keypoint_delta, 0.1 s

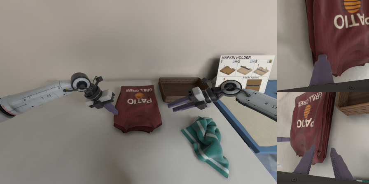R 197 423 335, -70 69 17, 70 71 0, 44. L -134 452 323, 36 93 11, 93 -36 0, 0. Base. Head 0 42. Camera 1331, 0 67 74, 100 0 0

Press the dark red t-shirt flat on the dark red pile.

R500500500 L496488500502500500502500500 B500500500
